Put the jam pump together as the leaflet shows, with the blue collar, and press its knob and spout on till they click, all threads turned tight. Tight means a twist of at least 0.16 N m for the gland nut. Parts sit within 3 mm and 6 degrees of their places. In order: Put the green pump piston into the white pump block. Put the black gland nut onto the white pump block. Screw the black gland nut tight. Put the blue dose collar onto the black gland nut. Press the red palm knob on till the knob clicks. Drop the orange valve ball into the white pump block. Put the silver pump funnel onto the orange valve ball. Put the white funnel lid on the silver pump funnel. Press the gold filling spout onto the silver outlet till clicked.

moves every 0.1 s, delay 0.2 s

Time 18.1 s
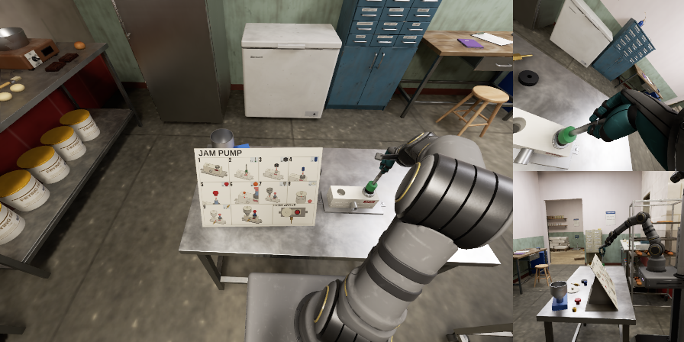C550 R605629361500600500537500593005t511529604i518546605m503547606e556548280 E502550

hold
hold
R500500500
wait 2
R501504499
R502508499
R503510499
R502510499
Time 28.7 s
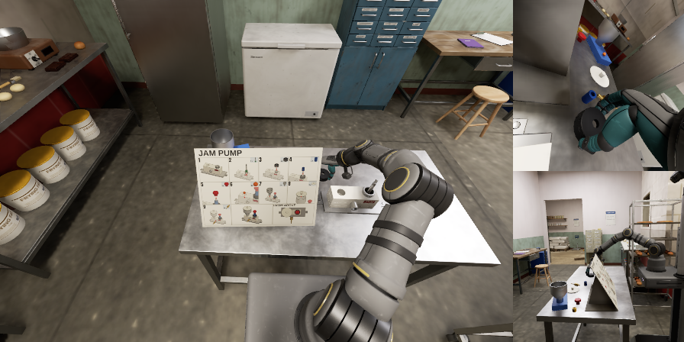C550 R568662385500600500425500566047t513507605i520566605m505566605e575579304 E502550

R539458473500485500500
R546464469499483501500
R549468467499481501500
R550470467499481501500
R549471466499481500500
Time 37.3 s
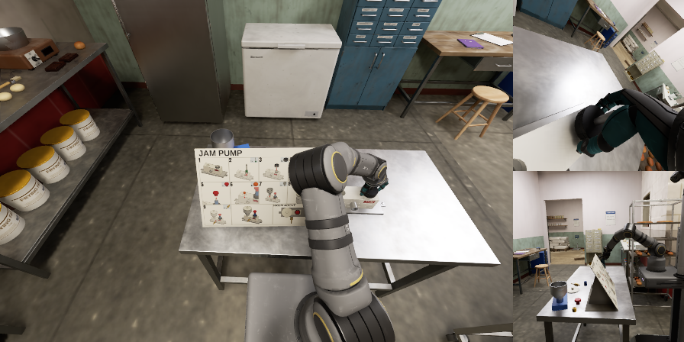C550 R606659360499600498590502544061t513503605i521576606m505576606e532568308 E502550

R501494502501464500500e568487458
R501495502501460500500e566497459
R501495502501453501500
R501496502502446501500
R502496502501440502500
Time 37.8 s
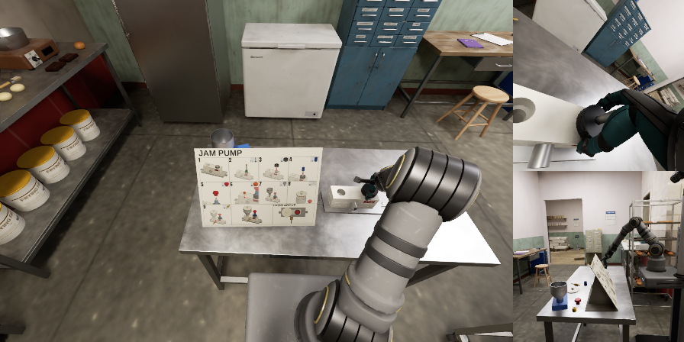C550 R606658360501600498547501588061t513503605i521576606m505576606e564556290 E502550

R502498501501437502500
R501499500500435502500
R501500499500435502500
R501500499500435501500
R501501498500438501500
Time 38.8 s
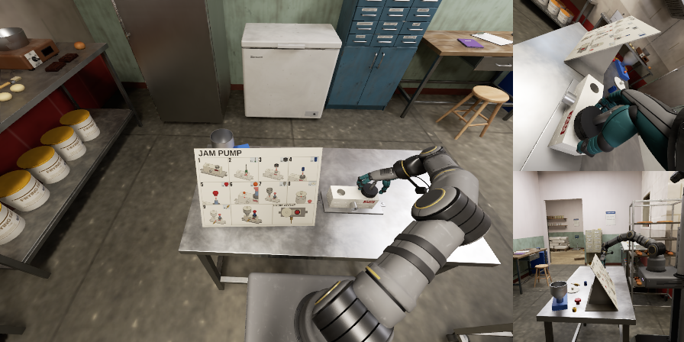C550 R606657360500600501404500529061t513503605i521576606m505576606e589586295 E502550

hold
hold
Rt500504500i499497500m500496500
R500500501500501500500i499496500m500495500
Rt500504500
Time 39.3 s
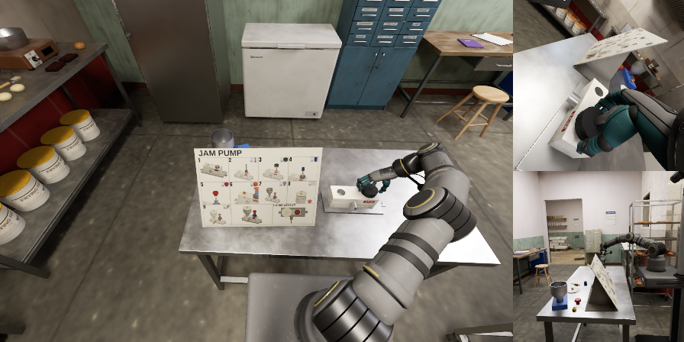C550 R606657360500600500402500520061t513503605i521576606m505576606e588589297 E502550

Rt500504500i500496500m500495500
R500499500t500504500i500496500m500495500
R500499500500502500500t500504500i500496500m500499500
R501499500500511500500t500500499i500501500m500499499
R501500500500522500500t500508500i500497500m500495499
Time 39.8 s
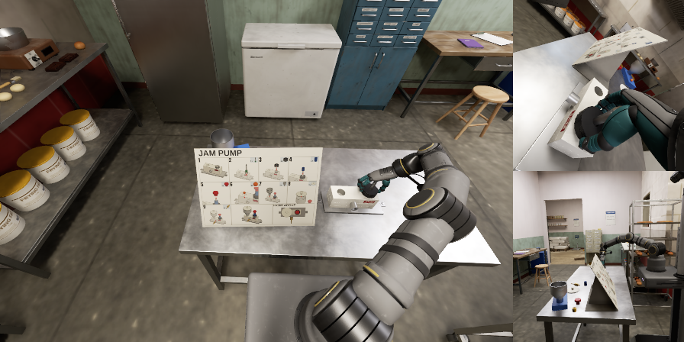C550 R606657360500600500402500521050t513508605i520570606m505570606e588589297 E502550

R500499500500537500500t501515498i499493499m500491498
R500499500500549500500t502520497i499490499m500489498
R500499499501557500500
R500499499501559500500t502522497i499489499m500489498
R499499499500560500500
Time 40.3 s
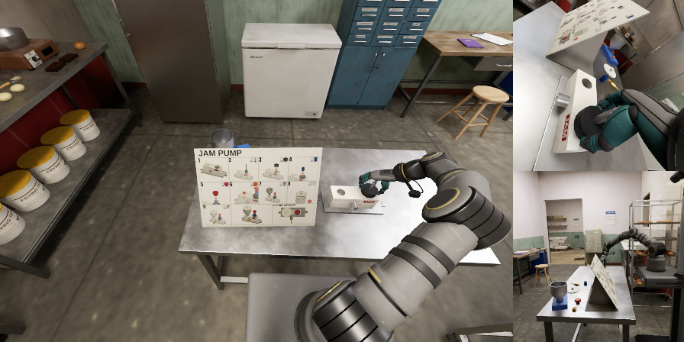C550 R606657361500600499423501564046t512510604i520569605m505568605e588578290 E502550

R499499500500560500500
R499499500500560500500t503522496
R499499500500558500500
R499500500500551499500
R499500500500543499500
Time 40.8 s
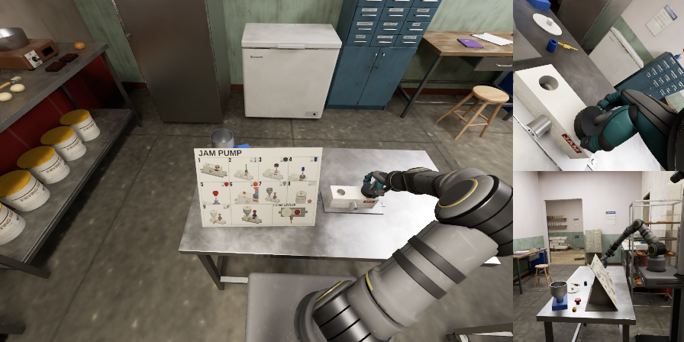C550 R606657360500600499503501600046t511510605i520569605m505568605e579561282 E502550

R499500500500537499500
R499500501500535500500
R499501501500535500500e431511540
R499500501500535499500e427521540
R500500501499537499500
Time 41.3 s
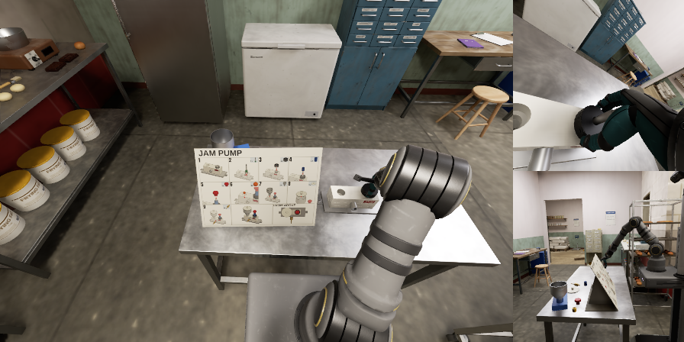C550 R606658360499600500562501578046t513511604i520570605m506569605e559556293 E502550

R500500502499545499500e417556542
R500499503499552498500
R500498503499557498500
R500498503499559498500
R500498503499560498500
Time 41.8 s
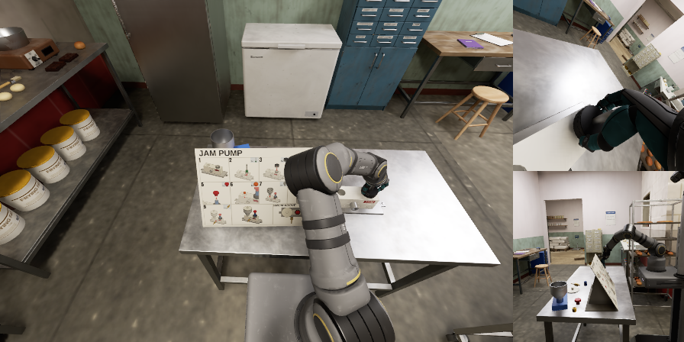C550 R607658360498600500597502523046t514510604i520569605m506567605e527573310 E502550

R500498502498560498500
R500499502498560499500t505522496
R501499501498557499500
R501499501499548499500
R501498501499535500500
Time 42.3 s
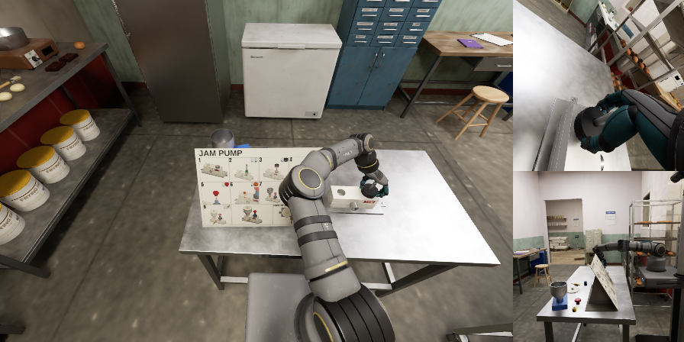C550 R606658360500600501578501437046t510510604i520568605m505568605e527598319 E502550

R501498501499520500500t507522497
hold
hold
Rt508523496
hold
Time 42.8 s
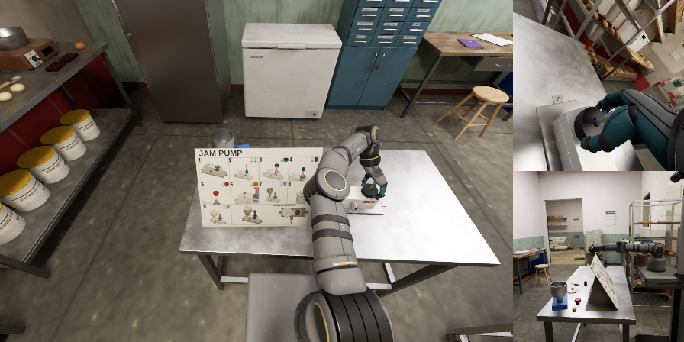C550 R606658360500600501546500411046t510510604i520568605m505568606e543602321 E502550

Rt505515498i499493499m500493498
Rt501503500i500498500m500498500
R501499501t499499500i500501500m500501500
R501499501499498500500t500499500i500501500m500501500
R500500500499495500500t501499500i500502500m500502500
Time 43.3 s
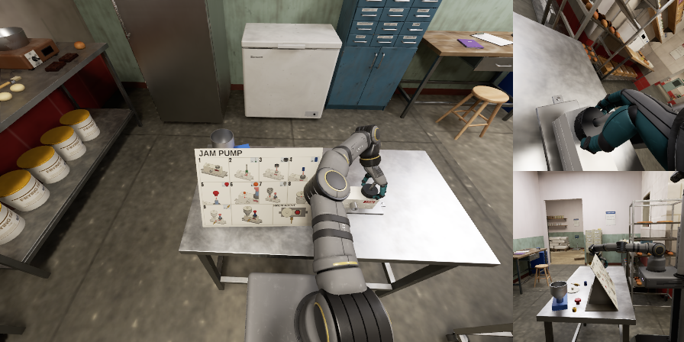C550 R606658360500600501546500411048t510508604i519569605m505569606e543602321 E502550

R499500500499485500500t501498500i500503500m500502500
R499500500499473500500t502494500i500507500m501507500e465496498
R499500500500457500500t502494500i500505500m501506500
R500499500500444500500t502497500m500503500
R499499500500437500500t501500500
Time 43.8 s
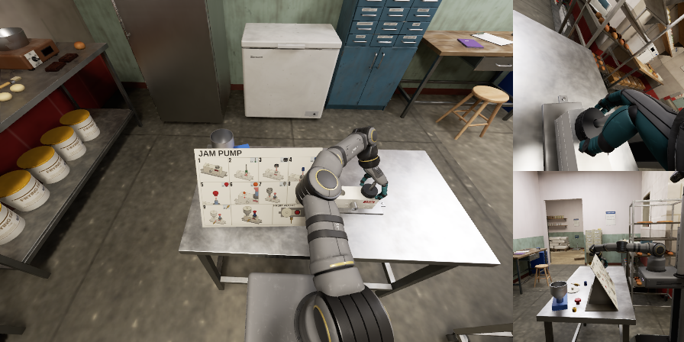C550 R606658360500600500564500423058t511504604i520574606m505574606e537601321 E502550

R499499499499435499500
R499500499499435499500
R500501498500436499500
R500502499500441500500
R500501499500447500500
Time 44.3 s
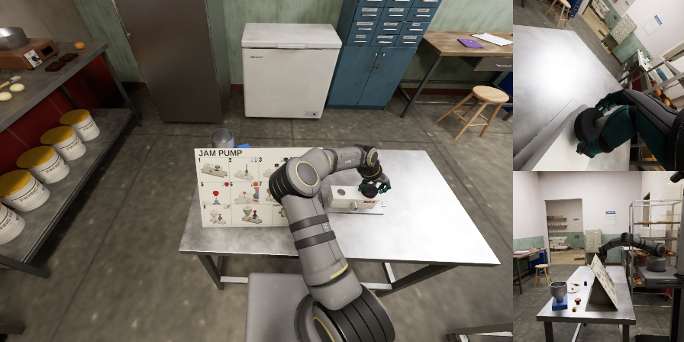C550 R606658360499600500600501506061t512502604i519576605m505576606e521586314 E502550

R499499501501453500500
R500495502501458499500
R500494503502461499500e575477456
R501494503501463500500e567490458
R501495503501458501500e566500459
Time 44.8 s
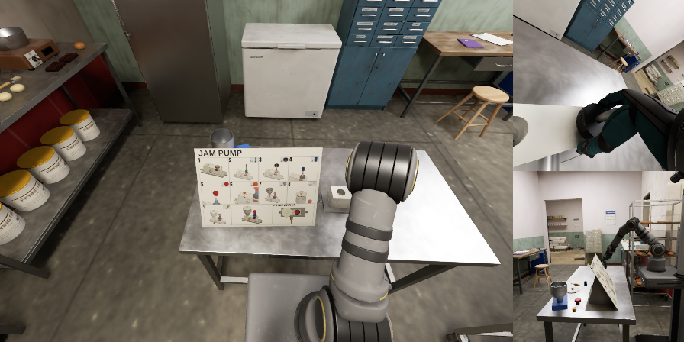C550 R606659359500600498569501573061t512502604i519576605m505576606e548559300 E502550

R502494503501451501500e562508463
R502495503502444501500e553516473
R502496502502439501500
R502498501502436502500
R501499500501435502500
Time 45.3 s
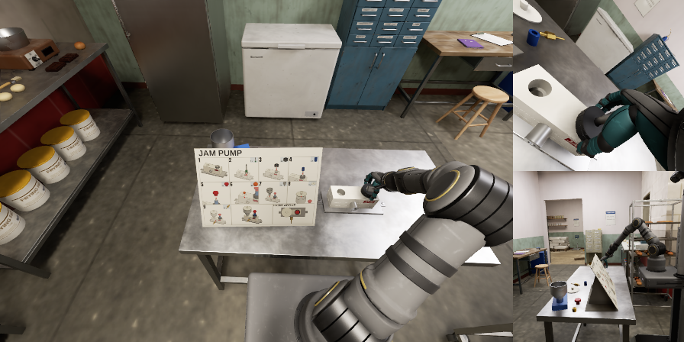C550 R606658360502600498505502600061t512502604i519576605m505576606e574559284 E502550

R502499499500435502500
R501500499499435501500
R501500498499440501500
R501501498499448501500
R501500498499463501500
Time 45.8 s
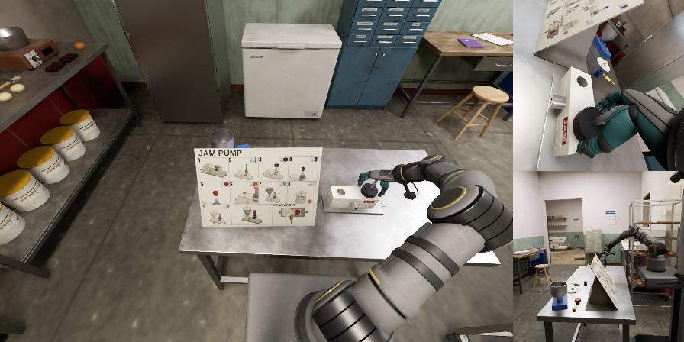C550 R606657361501600501419501559061t512502604i519576605m505576606e587575288 E502550

R500500499499479500500
R500500499499492500500
hold
hold
hold
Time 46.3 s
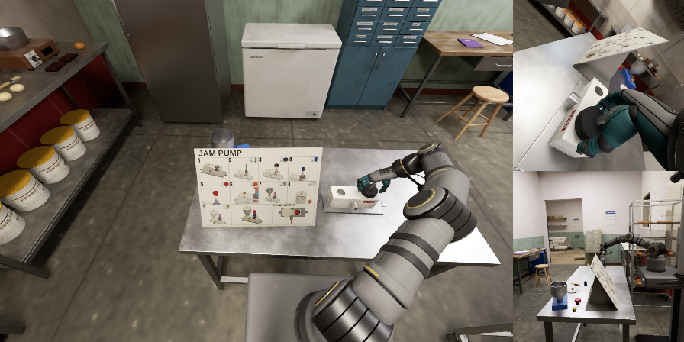C550 R606658360500600500402500520061t512502604i519576605m505576606e588589297 E502550

Rt500505500i501496500m501495499
R500499501
Rt500505500i500496500m500495500
R500500501500501500500t500505500i500495500m499500500
R500500500t500505500m500501500
R500500500500503500500t501500500i500501500m500501500
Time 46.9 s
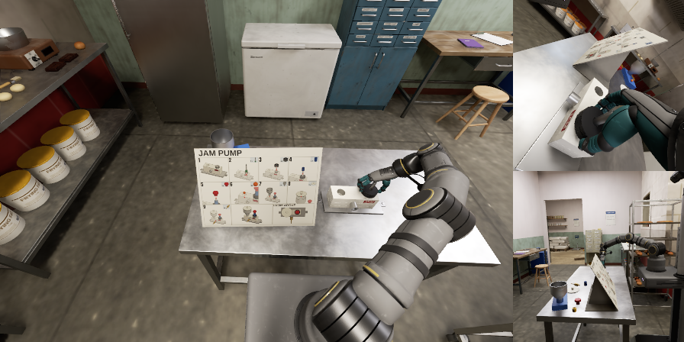C550 R606657360500600500402500521052t512507604i520572605m505572605e588589297 E502550

R500500500500510500500t501507500i499497500m500496500
R500500500500521500500t501514499i499492500m500491499
R500499500500537500500t501521497i499489499m500489498
R500499500500549500500i499489499
R500499500501557500500t501521496i499488498m500490498
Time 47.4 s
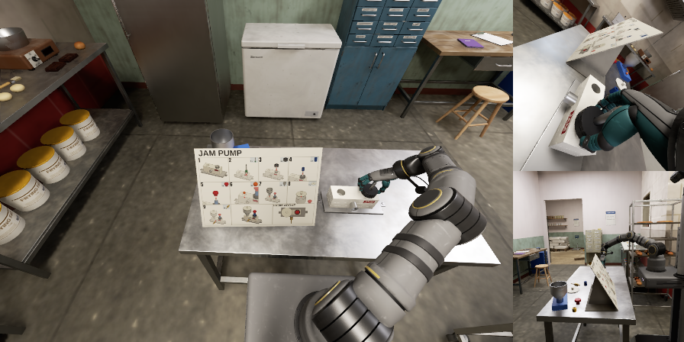C550 R606658360500600500407500536048t513510605i520570606m505570605e589586295 E502550

R500499500501559500500
R500499500500560500500i498489499
R500499500500560500500i498490499
R500499500500560499500
R500499500500558499500
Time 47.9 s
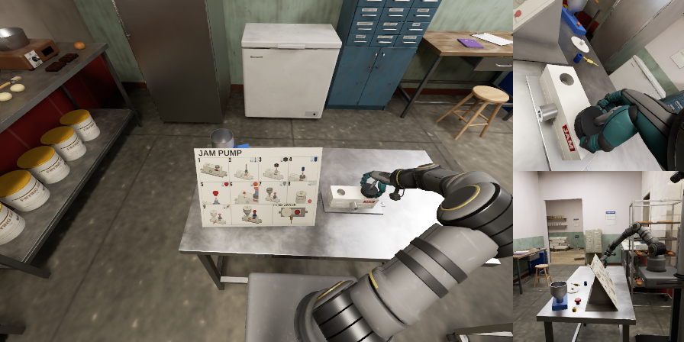C550 R606658360500600500467500594047t512510604i521569605m506569605e585567284 E502550

R500499500500551499500
R500499500500543499500
R501500500500537499500
R501500500500535499500
R501500500500535499500e431510540
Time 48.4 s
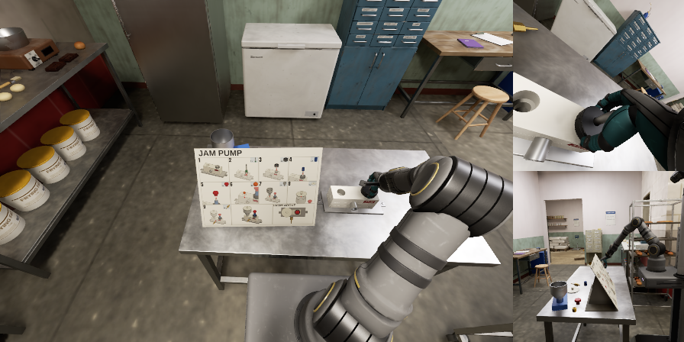C550 R606658360500600499544501590047t512510604i520569605m505569605e569557287 E502550

R500500501500535499500
R501500501499537499500e423535540
R501500501499545499500
R501498501499552498500
R501497502499557498500
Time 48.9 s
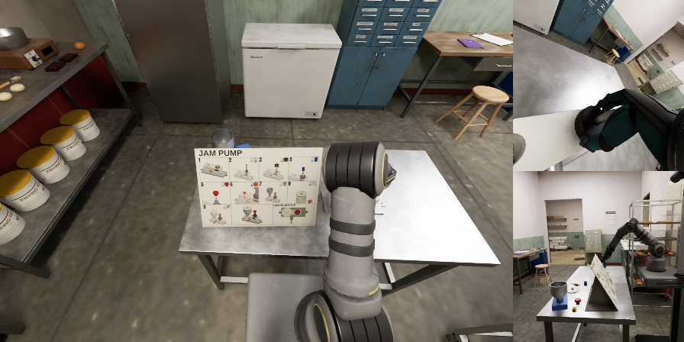C550 R606658360498600500585501553047t513510604i521570605m506569605e541562303 E502550

R501498502499559498500
R501498501498560498500
R501498501498560499500
R501499500498560499500t504522496
R501499500498557499500
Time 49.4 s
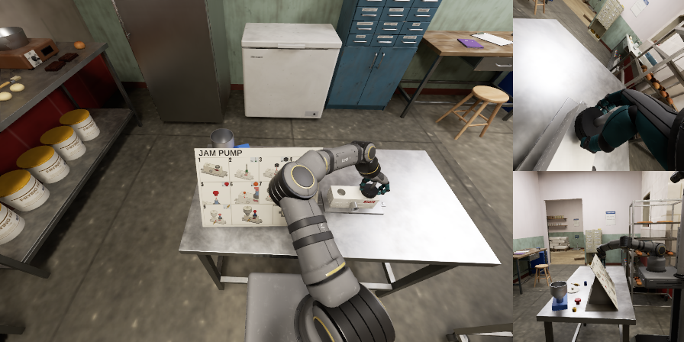C550 R606658360499600501595501469047t511510604i520569605m505569605e520591316 E502550

R500498499498548499500
R500498499498535500500
R500498499499520500500
hold
hold
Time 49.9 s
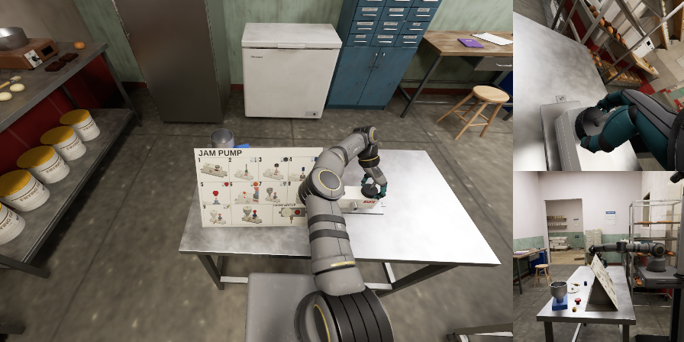C550 R606658360501600501550500413047t511510604i520569605m505569605e539602321 E502550

hold
Rt504519497i499490499m500491498
R501499500499499501500t502509500i499496500m500496500
Rt500499500i500501500m500501500
R501499500499497500500i500501500
R500499499499488500500t500499500i500502500m500502500
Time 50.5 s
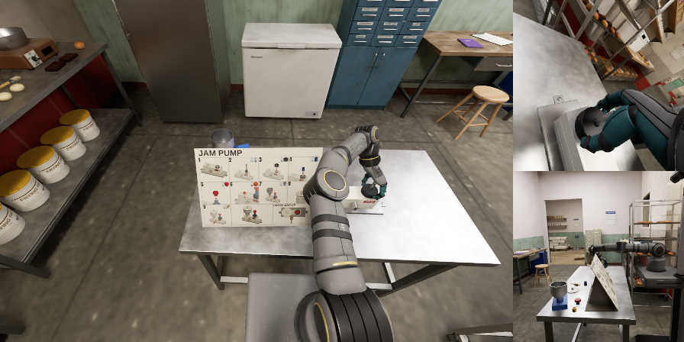C550 R606658360501600501546500411048t511510604i520570605m505570606e542602321 E502550

R500500499499476500500t500498500i500502500m500502500
R500500500499459500500t500497500i500504500m500504500e452492495
R499500500499446500500t501493500i500505500m500505500
R499499499499438500500t501495500i500503500m500503500
R499499499499435499500t501498500
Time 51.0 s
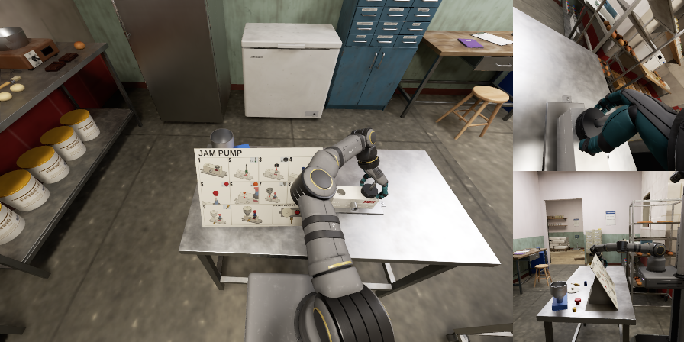C550 R606658360500600501573501431056t511506604i520573605m505574606e534600320 E502550

R500500498499434499500
R500501498499435499500
R500502498499440500500
R500502499500446500500
R500500500501451500500
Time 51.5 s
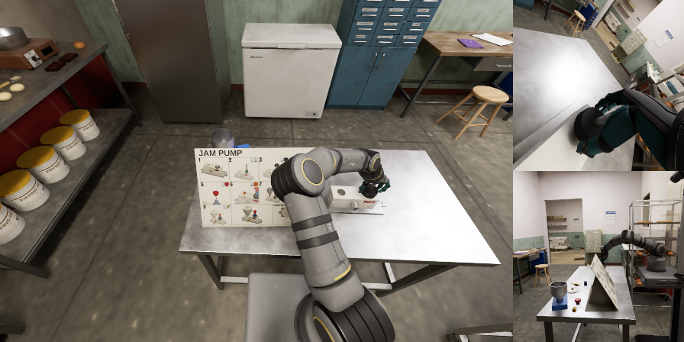C550 R606658360499600499598501521061t512502604i520575605m505576606e521582313 E502550

R500496502501456499500
R500494503501460499500
R500494503501463500500e569487458
R500495503501460501500e565498459
R501495502502453501500e560507463
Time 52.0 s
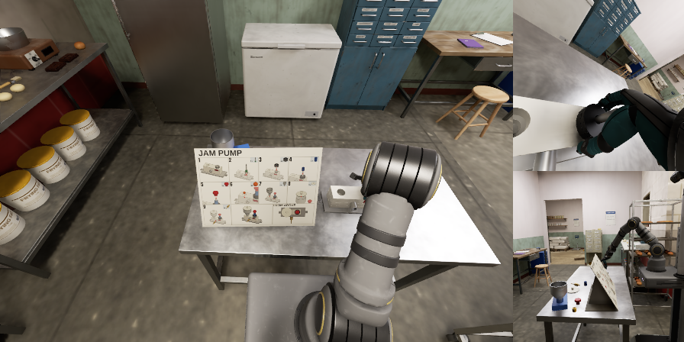C550 R606659360500600498562501579061t512502604i520575605m505576606e553558297 E502550

R502496502502446501500e554516471
R502496502502440501500
R501498502501436502500
R501499500500435502500
R501500499500434502500
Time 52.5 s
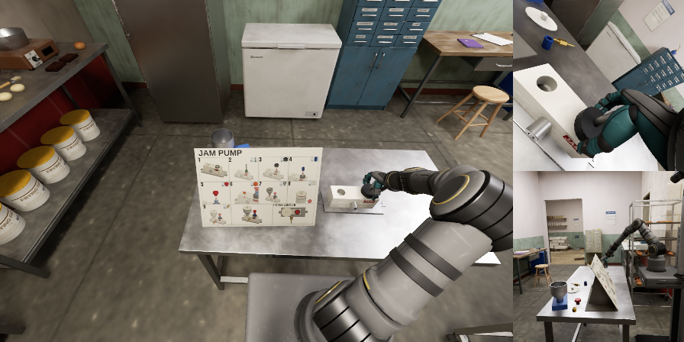C550 R606658361502600499490501599061t512502604i520575605m505576606e577560283 E502550

R501501499500434501500
R501501499499438501500
R501501498499447501500
R500501498499460501500
R500501498499476500500
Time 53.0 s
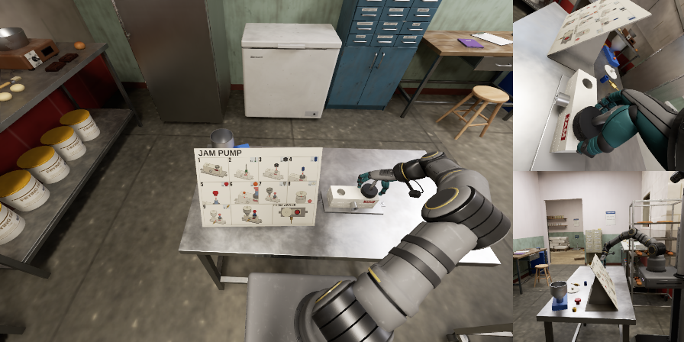C550 R606657361501600501412501547061t512502604i520575605m505576606e588578290 E502550

hold
hold
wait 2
Rt500505500i500496500m501496500
Rm501495500
Rt500505500i500496500m500495500
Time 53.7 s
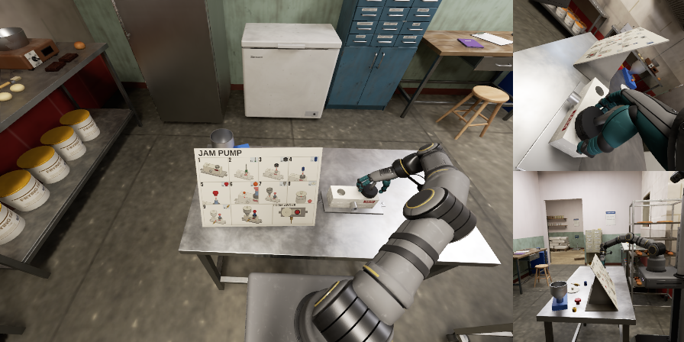C550 R606658360501600500402501520061t512502604i520575605m505576606e588589297 E502550

R500500501500501500500t500505500i500495500m500495500
Rt500505500m500500499
R500500500500503500500t500505500i500501500m500501500
R500499500500511500500t500504500i500498500m500497500
R500499500500522500500t501511499i499494499m500493499
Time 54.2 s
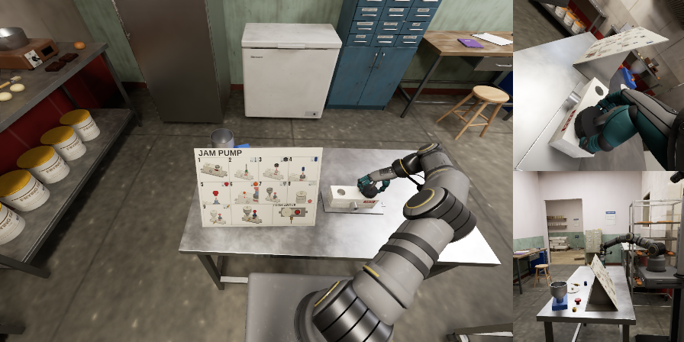C550 R606658360501600500402501521050t513509604i520571606m506571606e588589297 E502550

R500499500500536500500t502519497i499489499m500489498
R500499500500549500500t503520497i499489499
R500499500501556500500t503522496i499488499m499489498
R499499499501559500500
R499499500501560500500t502522496
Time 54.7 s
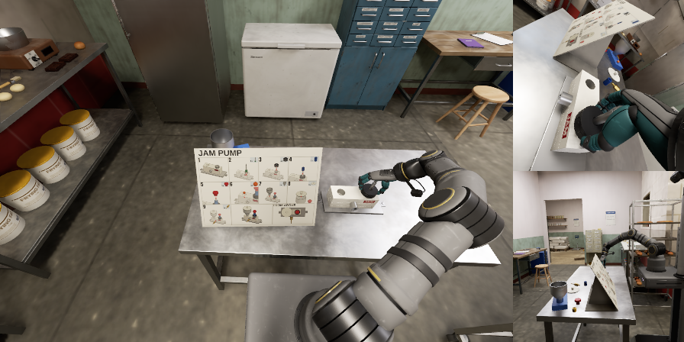C550 R606658360501600499417501556046t512510604i520569605m506569605e589578290 E502550

R500499500500560500500m500491498
R500499500500560500500
R500499500500558500500
R499500500500551499500
R499500500500543499500
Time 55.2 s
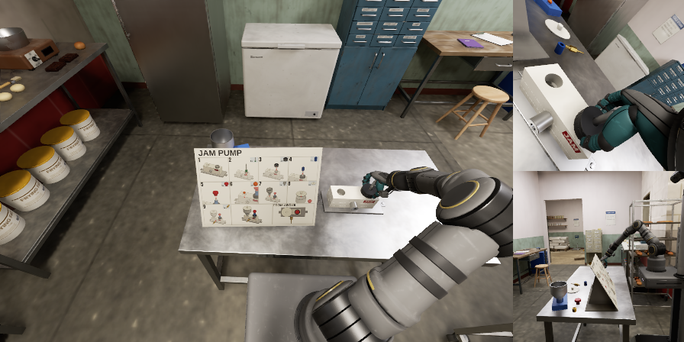C550 R606658360500600499494501600046t512510604i520569605m505568605e580562283 E502550

R499500500500538499500
R500500501500535500500
R500500501500534499500e433510539
R500500501500534499500
R500500501499536499500e425533539
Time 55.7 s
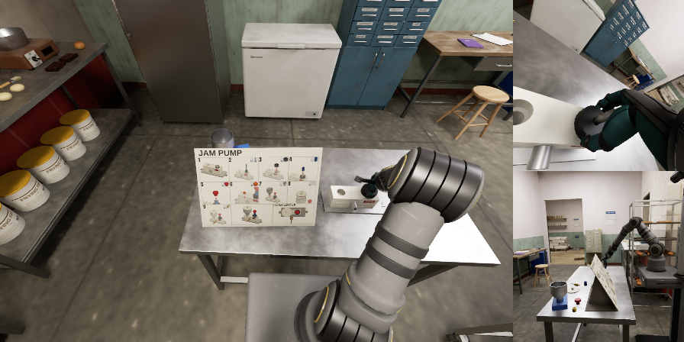C550 R606658360499600499558501581046t512511604i521570605m505569605e559556293 E502550

R501500501499543499500
R501499502499551498500
R500498503499557497500
R500498504499559497500
R500498503499560498500
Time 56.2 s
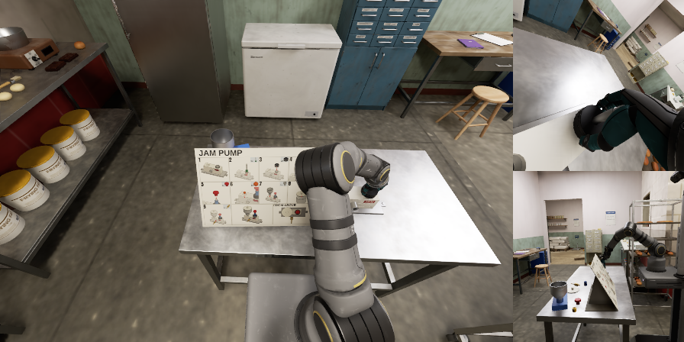C550 R606658359498600500594502533046t514510604i521569605m505568605e528572310 E502550

R500499502498560499500
R501499501498560499500
R501499501498557499500t506522496i498490499
R501499500498548499500
R501498500498536499500
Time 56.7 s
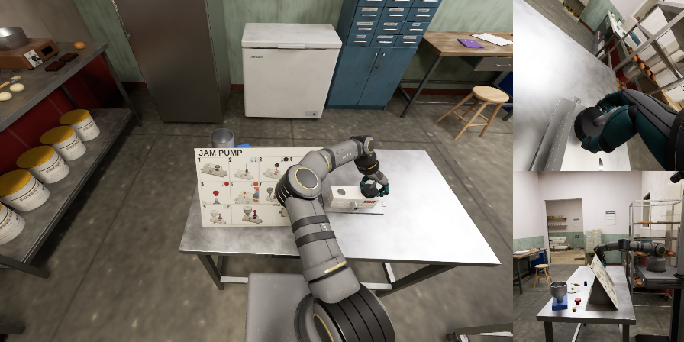C550 R606658360499600501584502445046t509510604i520568605m505568605e526598319 E502550

R500498500498521500500
R501498500499510500500t507523496
hold
hold
hold
